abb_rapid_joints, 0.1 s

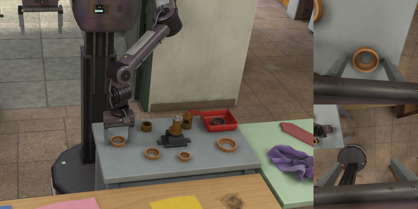R joints -16 146 33 100 -82 53 130, 448 -285 439, 0 0 -100, 0 -100 0, 110. L joints 85 -5 -119 55 -63 11 -26, 533 -25 19, 0 0 -100, 0 -100 0, 79. Torso joints 803. Base. Camera 1930 -336 1094, -80 26 -53, 26 96 8
T_ROB_R: MoveAbsJ [-16.3,146.3,32.9,100.0,-81.6,52.7,129.7], vmax, fine, tool0;
T_ROB_R: g_MoveTo 110.0;
T_ROB_L: MoveAbsJ [84.7,-5.3,-119.2,55.2,-62.8,11.3,-25.6], vmax, fine, tool0;
T_ROB_L: g_MoveTo 79.4;
Set_torso [802.9];
Set_base [0.0,0.0,0.0];

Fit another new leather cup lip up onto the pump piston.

T_ROB_L: MoveAbsJ [84.3,-5.5,-119.5,54.7,-62.5,11.2,-25.7], vmax, fine, tool0;
T_ROB_L: g_MoveTo 64.4;
Set_base [0.0,0.1,0.0];
